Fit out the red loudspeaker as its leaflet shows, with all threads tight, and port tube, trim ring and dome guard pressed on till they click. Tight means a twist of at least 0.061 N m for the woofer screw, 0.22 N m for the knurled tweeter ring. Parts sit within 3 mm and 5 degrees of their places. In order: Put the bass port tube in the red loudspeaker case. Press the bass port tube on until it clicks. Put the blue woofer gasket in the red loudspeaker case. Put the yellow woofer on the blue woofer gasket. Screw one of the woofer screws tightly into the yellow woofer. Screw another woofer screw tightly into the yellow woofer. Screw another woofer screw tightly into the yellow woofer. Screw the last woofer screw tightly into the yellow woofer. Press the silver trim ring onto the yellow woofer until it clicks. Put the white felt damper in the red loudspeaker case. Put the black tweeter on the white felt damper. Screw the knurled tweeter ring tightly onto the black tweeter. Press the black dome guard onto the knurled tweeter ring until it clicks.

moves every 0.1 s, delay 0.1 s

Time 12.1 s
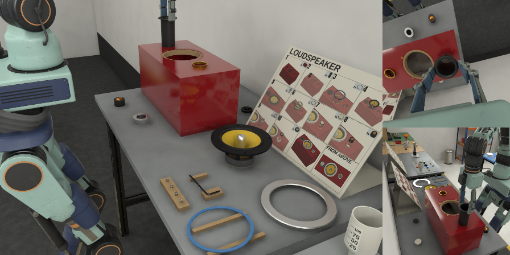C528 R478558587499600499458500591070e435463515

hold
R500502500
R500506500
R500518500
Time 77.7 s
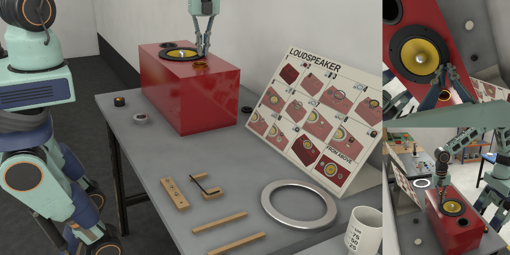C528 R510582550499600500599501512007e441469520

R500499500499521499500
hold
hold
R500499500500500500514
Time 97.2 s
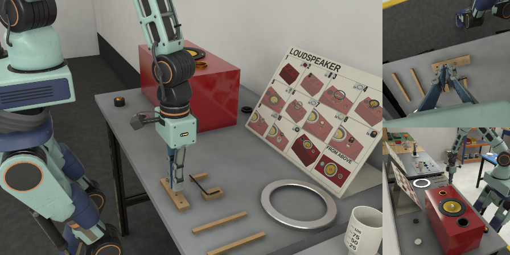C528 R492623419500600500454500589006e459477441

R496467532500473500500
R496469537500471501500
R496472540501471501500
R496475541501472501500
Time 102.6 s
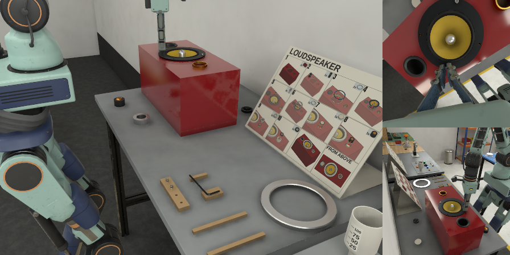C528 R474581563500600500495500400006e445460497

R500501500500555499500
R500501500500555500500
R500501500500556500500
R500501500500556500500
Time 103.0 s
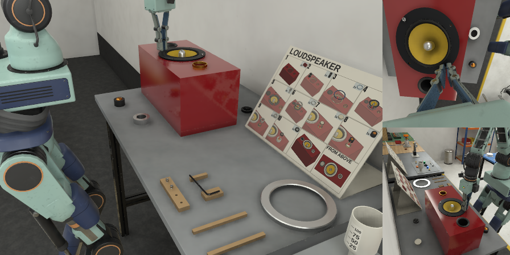C528 R474581563500600500423500436006e439459501

R500501500500556500500
R500501500500556500500
R500501500500555500500
R500501500500556500500
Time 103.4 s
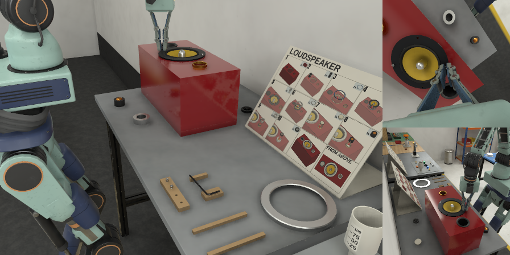C528 R474581563500600499401500514006e435458505

R500501500499556500500
R500501500499556500500
R500501500500556499500
R500501500500555499500
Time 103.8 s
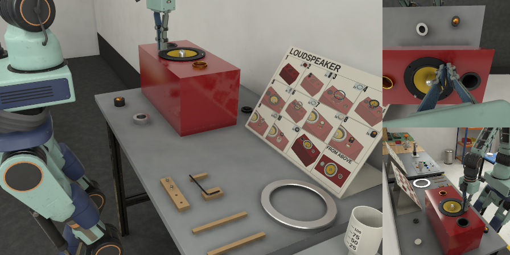C528 R474581563499600499445501583006e431458509

R500501500500556500500
R500500500500555500500
R500500500500555499500
R500500500500556499500
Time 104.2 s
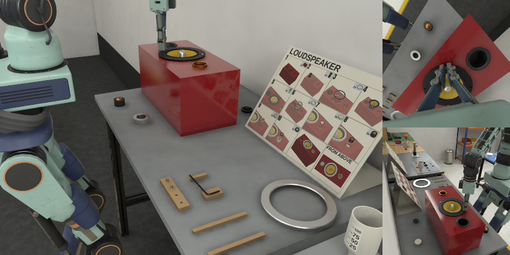C528 R474581563498600499524501597006e427458512

R500500500500556499500
R500500500500555500500
R500500500500555500500
R500500500500551499500
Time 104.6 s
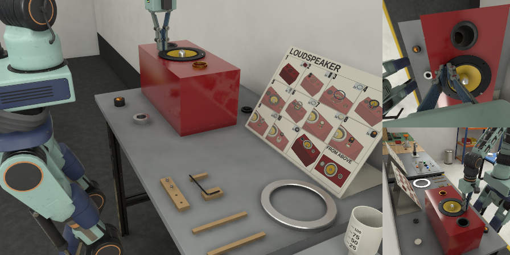C528 R474581563499600500588501547006e423458516

R500500500500533499500
hold
hold
hold
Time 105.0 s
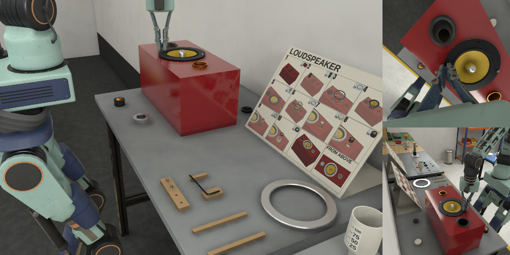C528 R474581563499600500600501499006e420459518

R500500500500500500514
R500500500500500500509
hold
hold
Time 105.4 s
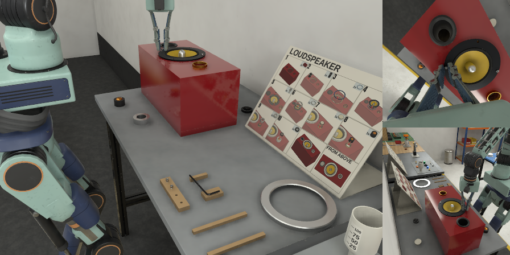C528 R474581563499600500600501499015e420459518

R500500500500487500500
R500501500499464500500
R500501499499448500500
R500500500500443500500
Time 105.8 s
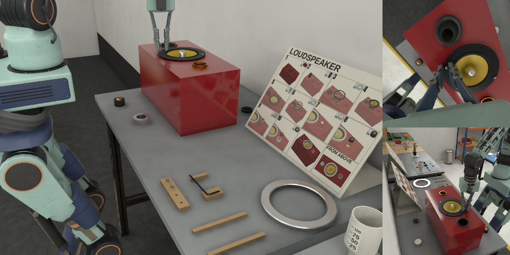C528 R474581563499600499597501524015e421459517

R500500500500442500500
R500500500500442501500
R500500500500442501500
R501500500500441500500
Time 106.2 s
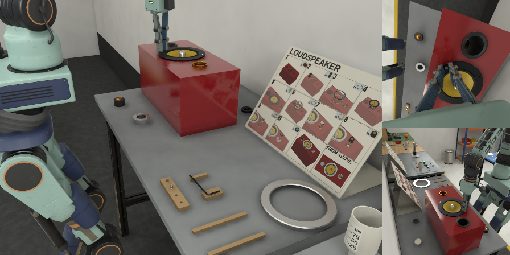C528 R474581563500600499546501589015e426458513

R500500500500442500500
R500500500500442501500
R500500500500442501500
R500500500500442500500
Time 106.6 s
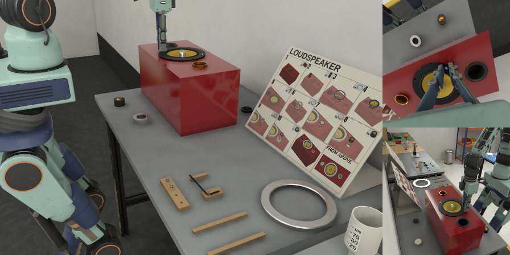C528 R474581563500600499460500592015e430458509

R500500500500443500500
R500500500500442500500
R500500500500441500500
R500500500499441500500
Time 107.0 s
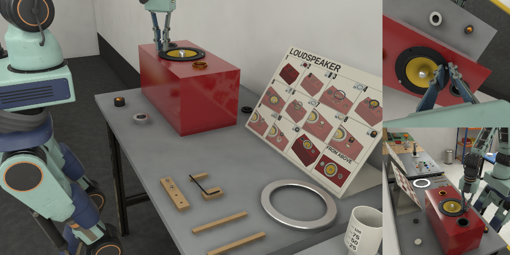C528 R474581563500600500404500529016e434458505

R500500500499442501500
R500500500500442501500
R500500500500442500500
R499500500500442500500
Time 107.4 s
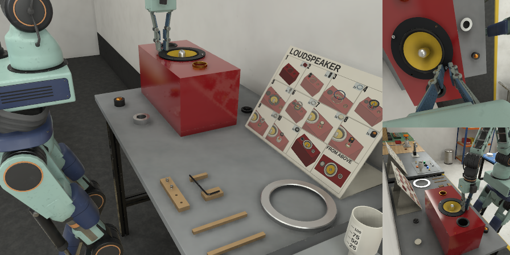C528 R474581563499600499417499445015e439459502

R499501500500443501500
R500501500500443501500
R501500500500442500500
R500500500500442500500
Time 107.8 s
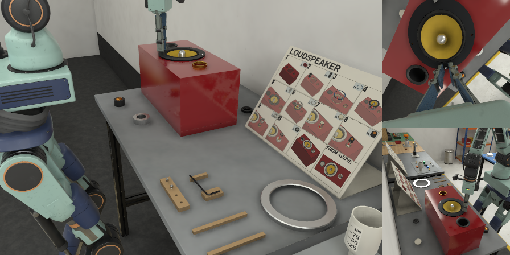C528 R474581563499600499488499401015e445461498

R500500500500455500484
R500500500500477500500
hold
hold
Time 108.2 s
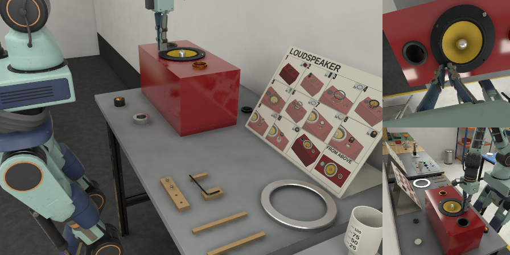C528 R474581563500600499549500413008e449463495

hold
hold
R500500500500513500500
R500500500500536500500
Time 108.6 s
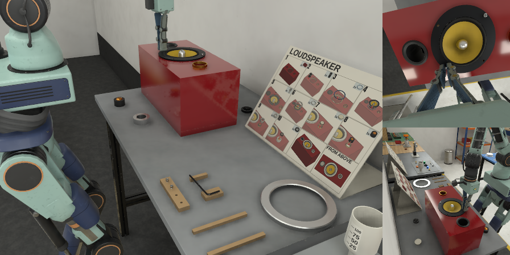C528 R474581563500600499549500413007e449462494

R500500500500552500500
R500500500500558500500
R500500500500559500500
R500500500500558499500
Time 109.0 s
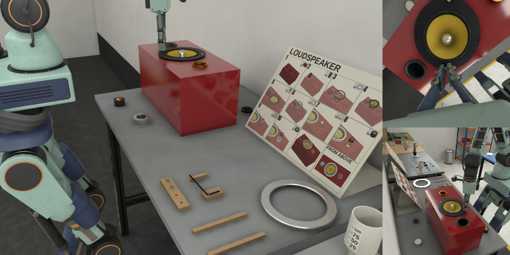C528 R474581563499600500484500401007e444461498

R500500500500559499500
R500500500500558500500
R500500500500557500500
R500500500500558500500
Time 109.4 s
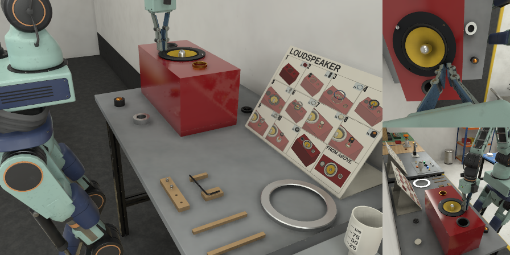C528 R474581563500600500414500449007e439459502

R500500500500559500500
R500500500500558500500
R500500500500558500500
R500500500500558500500
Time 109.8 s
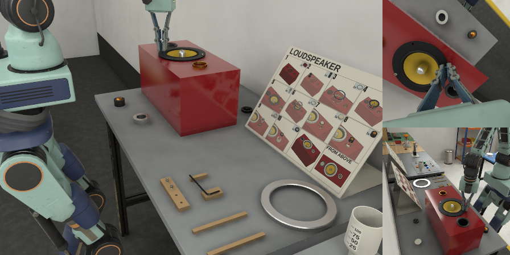C528 R474581563499600500406500533007e434458506

R500500500500558500500
R500500500500558500500
R500500500500558500500
R500500500500559499500
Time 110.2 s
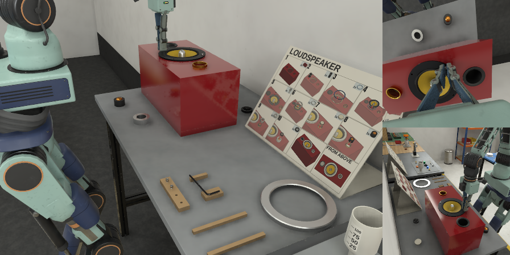C528 R474581563499600500464500593007e430458509

R500500500499558499500
R500500500500558500500
R500500499500558500500
R500500499500557499500
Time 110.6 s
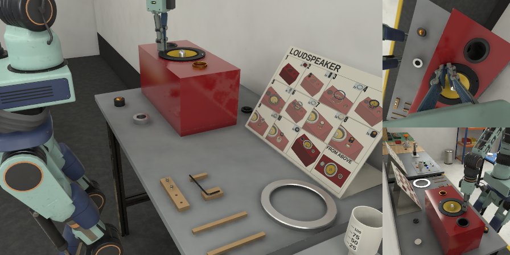C528 R474581563499600499550501587006e426458513

R500500499500558499500
R500500499500558500500
R500500499500546500500
R500500500499522500500
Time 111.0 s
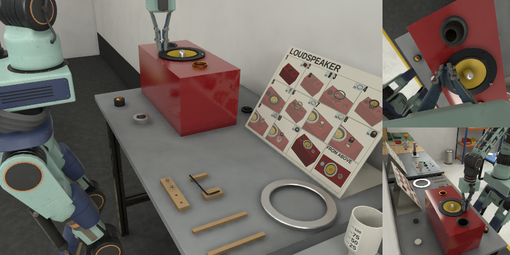C528 R474581563499600500598501518006e421459517

hold
hold
R500500499500500500515
R500500499500500500509
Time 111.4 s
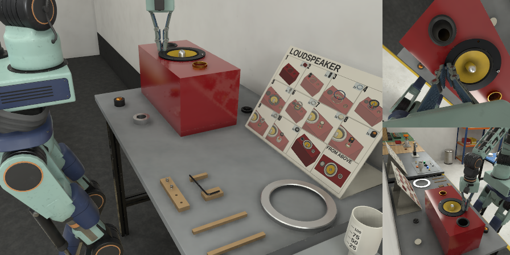C528 R474581563499600499600501499006e420459518

hold
hold
R500500501500496500500
R500500500500476500500
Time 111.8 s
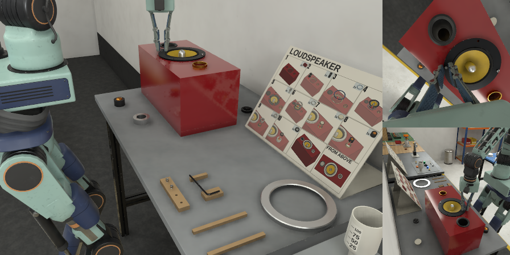C528 R474581563499600499600501498016e420459518

R500500500500454500500
R500500500500444500500
R500500500500442500500
R500500500500442501500
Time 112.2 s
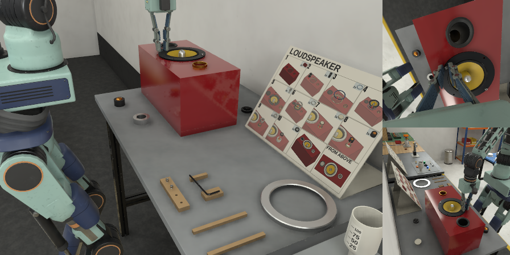C528 R474581563499600499585501553016e423458516

R500500500500442501500
R501500500500442500500
R500500500500442500500
R500500500500442501500
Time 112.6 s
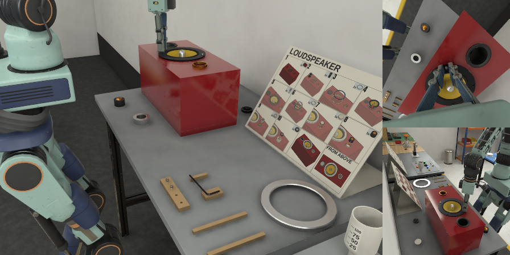C528 R474581563500600499514501599016e427458512

R500500500500442501500
R500500500500442500500
R500500500500442500500
R500500500500443500500
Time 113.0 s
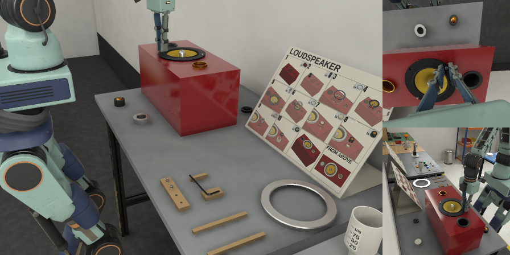C528 R474581563500600499433500574016e432458508

R500500500500442501500
R500500500499441501500
R500500501500442500500
R500500501500442500500
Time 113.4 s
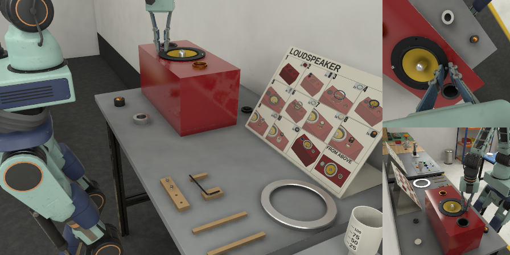C528 R474581563499600499400499496016e436458504

R500500499500442500500
R500500500500441500500
R500500500500443501500
R500500500500442501500
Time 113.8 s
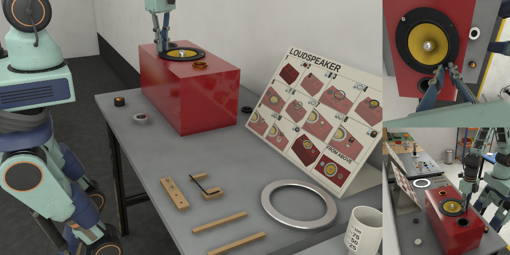C528 R474581563500600500439500421016e441459500

R500500500500443500500
R499500500500442500500
R500500500500445500484
R501500500500466500500
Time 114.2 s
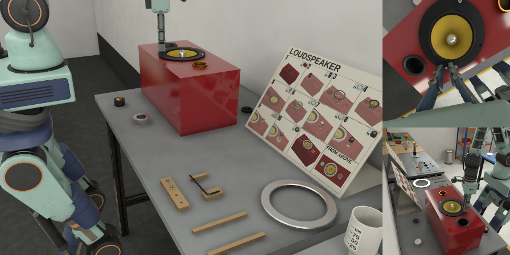C528 R474581563500600499521499402016e447462496

R500500500500488500500
hold
hold
hold
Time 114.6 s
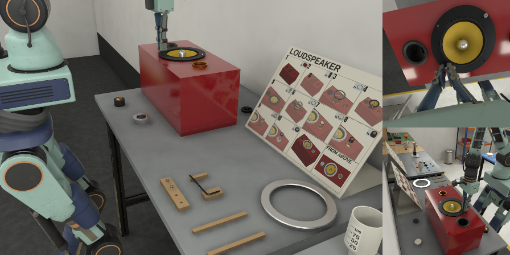C528 R474581563500600499550500413007e449463494

R499500500500505500500
R499500500500525500500
R499500500500546500500
R500500500500556500500
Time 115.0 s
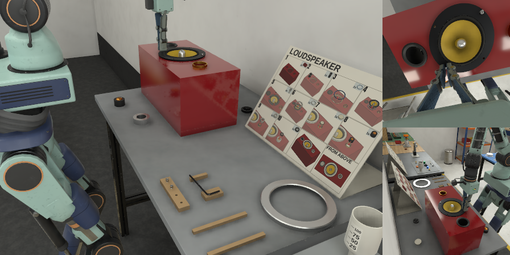C528 R474581563500600500536500407006e448462495

R500500500500558500500
R500500500500559500500
R500500500500558500500
R500500500500557500500
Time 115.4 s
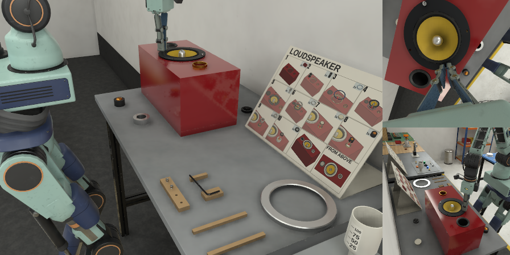C528 R474581563499600500452499412006e442460499

R500500500500557500500
R500500500500558500500
R500500500500559500500
R500500500499558500500
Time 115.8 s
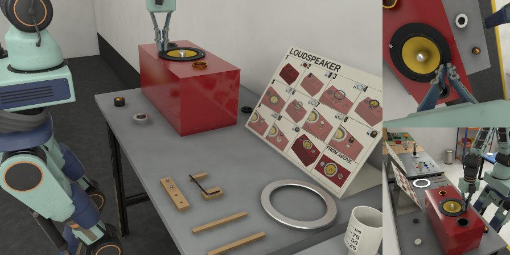C528 R474581563499600500402499480006e437458503

R500500500499557500500
R500500500500557499500
R500500500500558499500
R500500500500559500500
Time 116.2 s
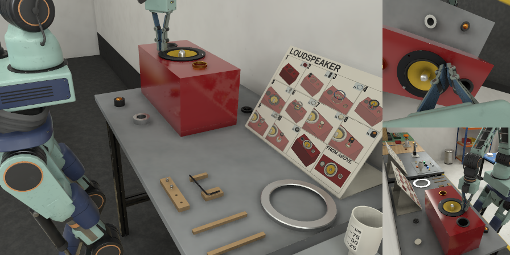C528 R474581563499600499421500561006e433458507

R500500500500557500500
R500500500500558499500
R500500500500559499500
R500500500500558499500
